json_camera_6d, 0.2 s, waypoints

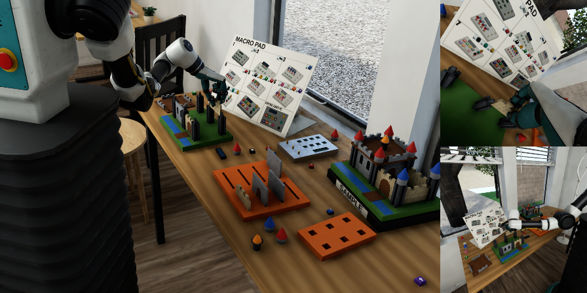R -16 -156 1484, 12 94 32, 91 -23 34, 1, tips 15 39 125, 24 55 125, 6 56 125, -10 42 56, -22 42 51. Base. Camera 728, 0 -87 -50
{"arm": {"position": [-0.016, -0.156, 1.484], "rotation": [-0.392, -0.251, 0.885, 0.912, -0.233, 0.338], "gripper": 0.001, "thumb": [0.015, 0.039, 0.125], "index": [0.024, 0.055, 0.125], "middle": [0.006, 0.056, 0.125], "ring": [-0.010, 0.042, 0.056], "little": [-0.022, 0.042, 0.051]}, "base": [0.000, 0.000, 0.000]}

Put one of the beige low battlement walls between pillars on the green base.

{"arm": {"position": [-0.016, -0.150, 1.488], "rotation": [-0.393, -0.252, 0.885, 0.912, -0.233, 0.338], "gripper": 0.000, "thumb": [0.016, 0.052, 0.121], "index": [0.023, 0.049, 0.123], "middle": [0.005, 0.050, 0.123], "ring": [-0.010, 0.042, 0.057], "little": [-0.021, 0.041, 0.051]}, "base": [0.000, 0.000, 0.000]}
